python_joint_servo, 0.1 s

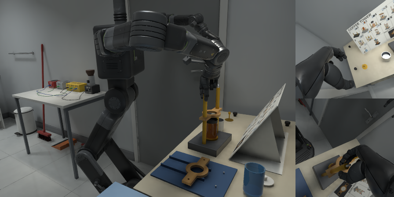R joints 97 50 -109 103 125 -53 -60, 402 -137 259, 0 1 -100, -14 99 1, 24, tips 15 27 124, 24 66 126, 6 66 125, -10 40 66, -21 39 60. L joints -30 117 37 115 96 -50 28, 449 288 417, 0 0 -100, -95 30 0, 70, tips 15 -4 124, 24 -89 126, 6 -90 126, -10 -40 66, -22 -39 59. Torso joints 374. Base. Camera 370 -1037 503, -23 94 -27, 97 23 -5
right.servo_j([1.696, 0.870, -1.899, 1.801, 2.173, -0.918, -1.055])
right.gripper.move(0.024)
right.move_thumb(0.015, 0.027, 0.124)
right.move_index(0.024, 0.066, 0.126)
right.move_middle(0.006, 0.066, 0.125)
right.move_ring(-0.010, 0.040, 0.066)
right.move_little(-0.021, 0.039, 0.060)
left.servo_j([-0.525, 2.051, 0.651, 1.999, 1.680, -0.869, 0.496])
left.gripper.move(0.070)
left.move_thumb(0.015, -0.004, 0.124)
left.move_index(0.024, -0.089, 0.126)
left.move_middle(0.006, -0.090, 0.126)
left.move_ring(-0.010, -0.040, 0.066)
left.move_little(-0.022, -0.039, 0.059)
torso.move(0.374)
base.move(0.000, 0.000, 0.000)

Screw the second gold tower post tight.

right.servo_j([1.701, 0.869, -1.903, 1.803, 2.169, -0.916, -1.044])
right.gripper.move(0.015)
right.move_thumb(0.015, 0.031, 0.124)
right.move_index(0.024, 0.060, 0.126)
right.move_middle(0.006, 0.061, 0.125)
right.move_little(-0.021, 0.039, 0.059)
left.gripper.move(0.071)
left.move_ring(-0.010, -0.040, 0.065)
left.move_little(-0.021, -0.039, 0.059)
